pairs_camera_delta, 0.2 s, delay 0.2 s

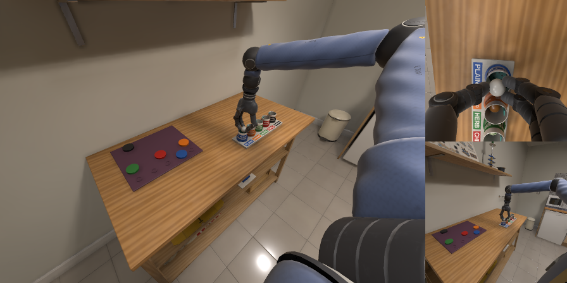R 178 -79 912, 0 76 65, -67 -48 57, 19, tips 0 -22 177, 15 20 178, -15 20 178. Base. Head -24 40. Camera 626, 0 -76 -64

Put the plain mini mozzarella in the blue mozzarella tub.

position x=+0 y=-1 z=+0 rotation rx=+0.0 ry=+0.0 rz=+0.1 grip=-3 thumb thumb_x=+0 thumb_y=+1 thumb_z=+0 index index_x=+0 index_y=-1 index_z=+0 middle middle_x=+0 middle_y=-1 middle_z=+0 | base forward=+0 left=+0 turn_left=+0.0
